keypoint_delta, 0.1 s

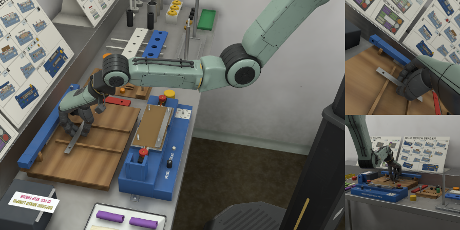R -252 796 850, -1 100 0, -98 -1 22, 12, tips 20 39 149, 31 71 149, 8 71 149, -13 48 78. Base. Camera 855, 3 65 76, 100 -4 0

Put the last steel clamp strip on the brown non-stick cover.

R500499500488501503511501497t501517494i498493498m500493497r500500496 B500500500
